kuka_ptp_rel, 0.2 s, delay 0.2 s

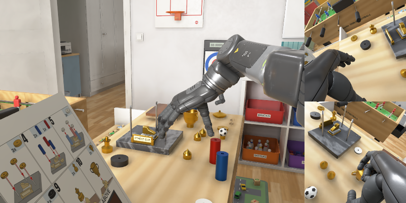R joints 126 118 -115 133 78 -58 30, 338 -398 846, 3 29 -96, 99 -13 0, 30, tips 16 16 107, 16 79 107, 6 43 74, -10 40 66, -21 39 59. L joints 99 21 -88 111 55 -79 86, 480 -44 879, -3 -14 -99, -98 18 0, 96, tips 15 12 123, 21 -106 124, 4 -106 125, -13 -107 122, -28 -104 102. Torso joints 190. Base. Camera 596 604 1125, -4 -97 -25, -100 5 0

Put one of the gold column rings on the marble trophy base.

R: PTP_REL {A1 0.20, A2 2.37, A3 -1.95, A4 -2.94, A5 7.47, A6 -1.69, A7 -14.09}
R: GRIP(30.2)
L: PTP_REL {A1 0.17, A2 -0.01, A3 0.11, A4 0.06, A5 0.13, A6 -0.13, A7 0.00}
SET_torso({t1 -1.0})
